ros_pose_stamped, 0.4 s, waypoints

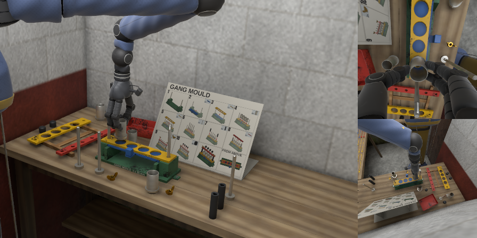R 629 -161 159, -1 0 -100, -99 -12 1, 31, tips 0 -27 175, 15 27 177, -15 27 177. Base. Camera -564 -1238 860, 76 52 -39, 58 -81 6
pose: {position: {x: 0.6288, y: -0.1605, z: 0.1591}, orientation: {x: 0.747, y: -0.665, z: -0.003, w: 0.002}}
gripper: {position: 0.0308}
thumb: {thumb_x: 0.0000, thumb_y: -0.0266, thumb_z: 0.1754}
index: {index_x: 0.0152, index_y: 0.0268, index_z: 0.1775}
middle: {middle_x: -0.0152, middle_y: 0.0267, middle_z: 0.1773}
base: {forward: 0.0000, left: 0.0000, turn_left: 0.000}

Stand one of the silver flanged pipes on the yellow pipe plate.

pose: {position: {x: 0.6294, y: -0.1592, z: 0.1561}, orientation: {x: 0.747, y: -0.665, z: -0.004, w: 0.002}}
gripper: {position: 0.0160}
thumb: {thumb_x: 0.0000, thumb_y: -0.0029, thumb_z: 0.1664}
index: {index_x: 0.0152, index_y: 0.0070, index_z: 0.1710}
middle: {middle_x: -0.0152, middle_y: 0.0071, middle_z: 0.1709}
